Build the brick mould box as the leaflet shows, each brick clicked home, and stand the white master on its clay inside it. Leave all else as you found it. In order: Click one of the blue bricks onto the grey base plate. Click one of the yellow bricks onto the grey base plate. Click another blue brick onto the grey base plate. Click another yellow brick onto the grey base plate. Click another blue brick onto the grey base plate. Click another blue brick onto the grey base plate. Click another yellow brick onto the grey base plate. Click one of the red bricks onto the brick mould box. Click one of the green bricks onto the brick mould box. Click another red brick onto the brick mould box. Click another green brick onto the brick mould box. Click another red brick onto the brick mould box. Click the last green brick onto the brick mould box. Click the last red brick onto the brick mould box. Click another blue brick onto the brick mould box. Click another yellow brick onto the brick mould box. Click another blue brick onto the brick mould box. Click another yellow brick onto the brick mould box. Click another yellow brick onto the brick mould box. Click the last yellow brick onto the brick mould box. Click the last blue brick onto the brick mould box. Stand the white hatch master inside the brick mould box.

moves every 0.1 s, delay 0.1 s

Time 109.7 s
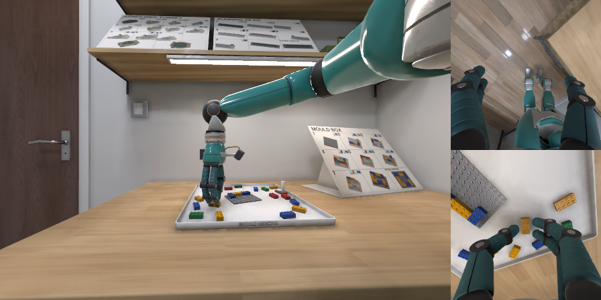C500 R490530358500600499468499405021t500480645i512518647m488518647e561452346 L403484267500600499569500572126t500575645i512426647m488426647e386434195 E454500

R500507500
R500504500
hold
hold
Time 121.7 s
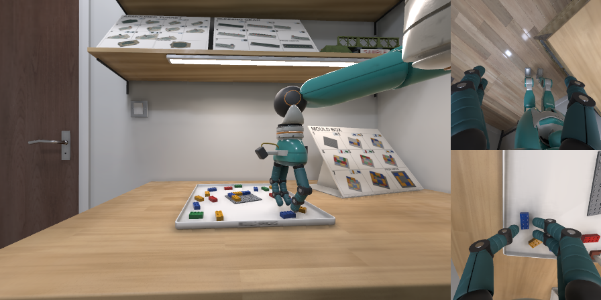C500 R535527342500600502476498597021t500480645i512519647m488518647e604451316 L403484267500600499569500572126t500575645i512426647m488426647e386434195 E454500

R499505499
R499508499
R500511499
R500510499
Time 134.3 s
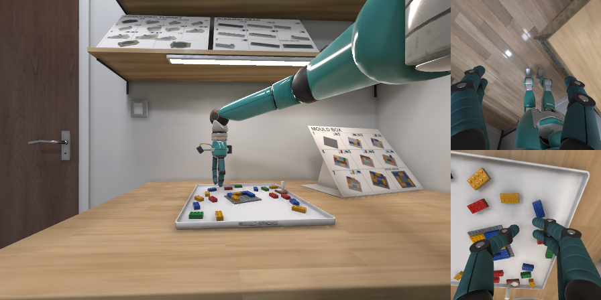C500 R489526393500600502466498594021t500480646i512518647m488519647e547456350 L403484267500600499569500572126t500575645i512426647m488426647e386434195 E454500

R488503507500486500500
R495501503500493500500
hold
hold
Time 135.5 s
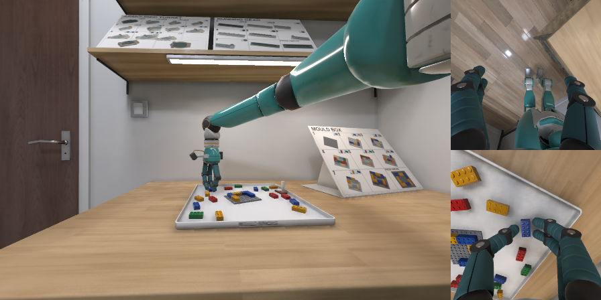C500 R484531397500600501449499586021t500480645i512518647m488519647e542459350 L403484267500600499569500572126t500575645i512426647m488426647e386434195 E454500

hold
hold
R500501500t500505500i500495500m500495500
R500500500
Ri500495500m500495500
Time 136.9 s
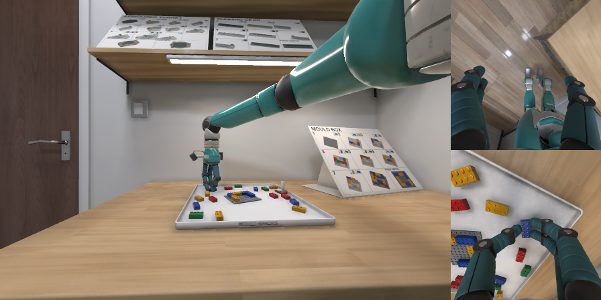C500 R484531397500600501449499586012t500485645i512514647m488514647e542459351 L403484267500600499569500572126t500575645i512426647m488426647e386434195 E454500

R500499500
R500497500
R500495500
R500492500500499500500
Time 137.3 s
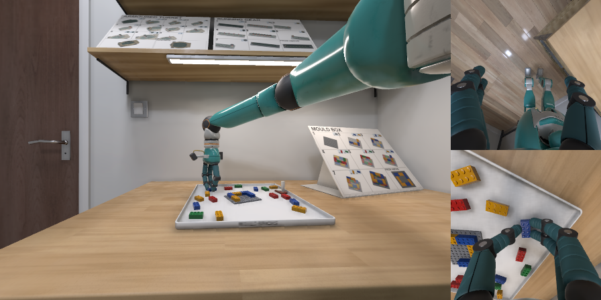C500 R484530397500600501449499586012t500485645i512514646m488514647e542458350 L403484267500600499569500572126t500575645i512426647m488426647e386434195 E454500

R501489499500497500500
R504491497500490500500
R507496494500481500500
R509499491500472500500
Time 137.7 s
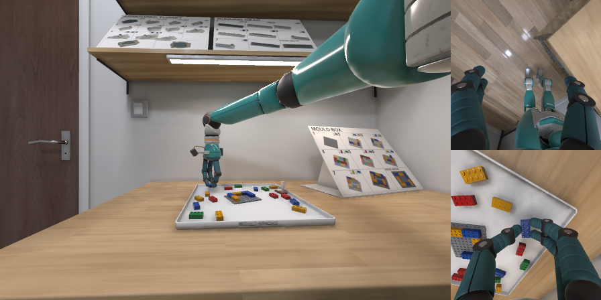C500 R485527396500600501440499580012t500485645i512514646m488514647e545457350 L403484267500600499569500572126t500575645i512426647m488426647e386434195 E454500

R511500489500466500500e517495497
R512500488500463500500e519494496
R513499488499463500500e517497497
R513500488499463500500e517499497
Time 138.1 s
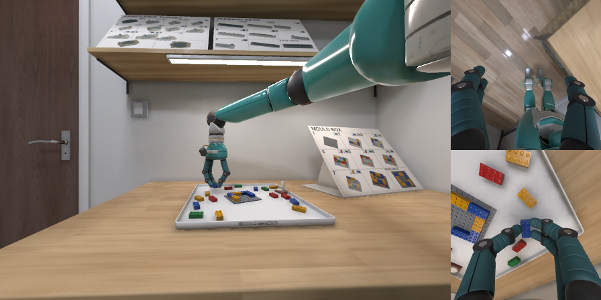C500 R490526391499600501408499539012t500485645i512514646m488514647e553455349 L403483267500600500569500572126t500575645i512426647m488426647e386434195 E454500

R512501488500462500500e518499496
R512500488500462500500e516497496
R513500488499462500500
R513499488499462500500
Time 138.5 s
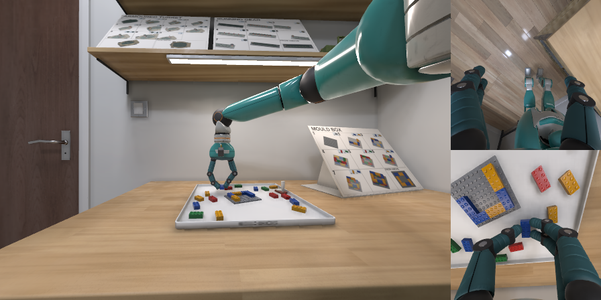C500 R495526386499600500401499483012t500485645i512514646m488514647e560454347 L403483267500600500569500572126t500575645i512426647m488426647e386434195 E454500

R512500488500462500500
R512500488500462500500
R512500488500462500500
R513500488499462500500
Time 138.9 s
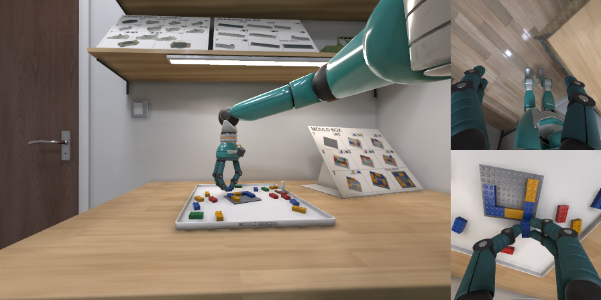C500 R501527380499600500426499432012t500485645i512514646m488514647e567454345 L403484267500600499569500572126t500575645i512426647m488426647e386434195 E454500

R513500488499462500500
R512500488500462500500
R512500488500462500500
R512500488500462500500
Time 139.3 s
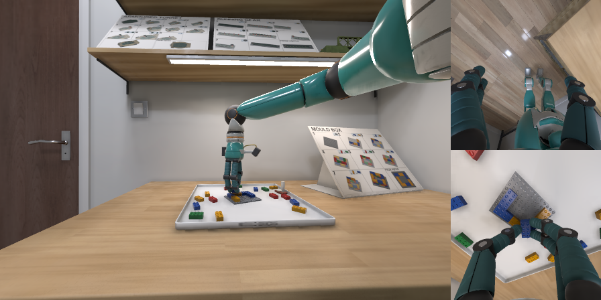C500 R506527375500600499475499403012t500485645i512514646m488514647e573453342 L403484267500600499569500572126t500575645i512426647m488426647e386434195 E454500

R513500488500463500500
R511500489500467500500
R509501491500472500500
R506501495499482499500
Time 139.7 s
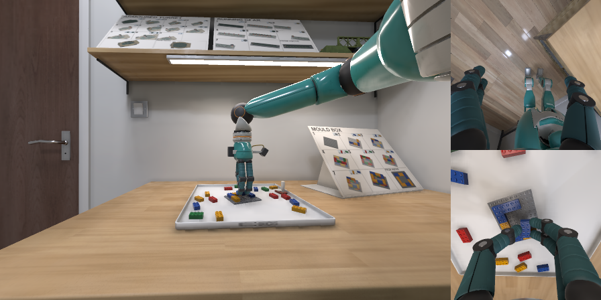C500 R511527370500600500527500404012t500485645i512514646m488514647e578452339 L403484267500600500569500572126t500575645i512426647m488426647e386434195 E454500

R503501498499491499500
R501500499500496500500
hold
hold
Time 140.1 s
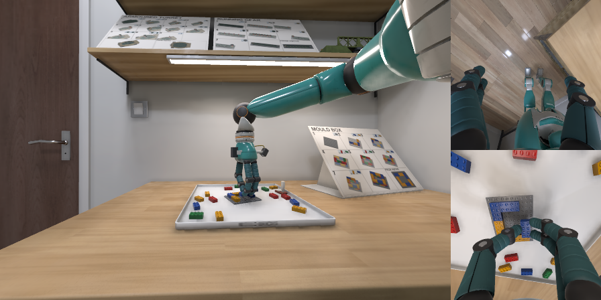C500 R513527369501600499540499408012t500485645i512514646m488514647e579452339 L403484267500600499569500572126t500575645i512426647m488426647e386434195 E454500

hold
R498501500
R497502500500501500500
R498504500
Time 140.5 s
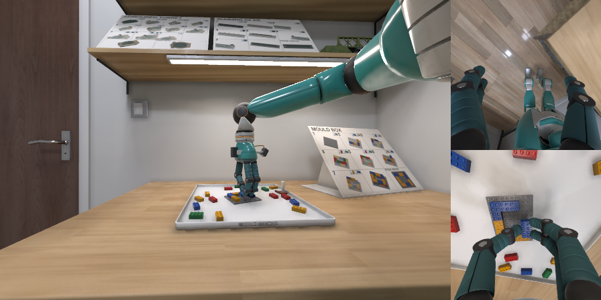C500 R512528369501600499540499408012t500485645i512514646m488514647e578452339 L403484267500600499569500572126t500575645i512426647m488426647e386434195 E454500

R500506500
R500506500
R500505500
R500503500
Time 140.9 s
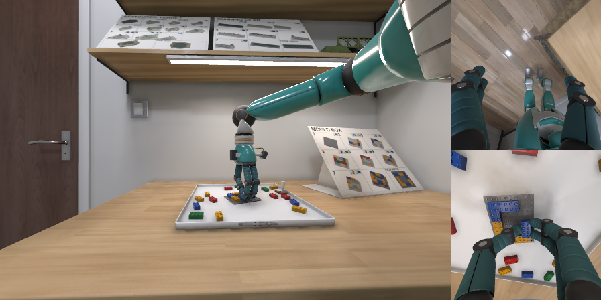C500 R512530369501600499539499408012t500485645i512514646m488514647e578453340 L403484267500600499569500572126t500575645i512426647m488426647e386434195 E454500

hold
hold
Ri500497499
R499501499t500504498m500496498
R499502499
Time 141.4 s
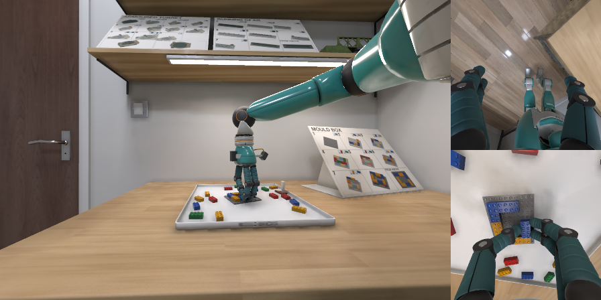C500 R512530369501600499539499408012t500485645i512514646m488514647e578453340 L403484267500600499569500572126t500575645i512426647m488426647e386434195 E454500

R500503499t500503499i500498500m500497499
R500501500
R500498500m500498499
R500498501
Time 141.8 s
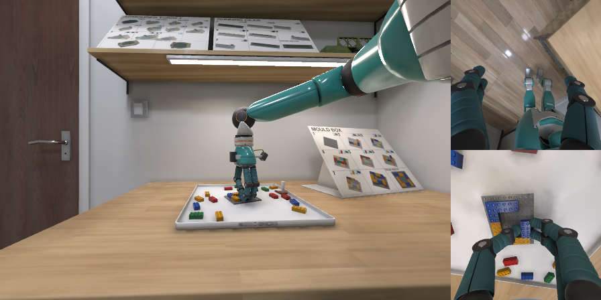C500 R512530369501600499539499408013t500484645i512514647m488514646e578453340 L403484267500600499569500572126t500575645i512426647m488426647e386434195 E454500

Ri500498499
R500502500
R500504500
R500501500
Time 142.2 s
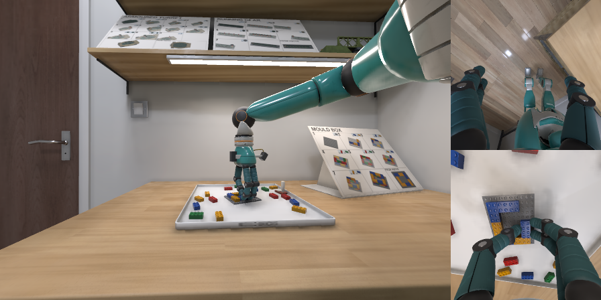C500 R512531369501600499539499408013t500484645i512514646m488514646e578453340 L403484267500600500569500572126t500575645i512426647m488426647e386434195 E454500

R500498501t500503499m500498500
R499499502
hold
R499500501
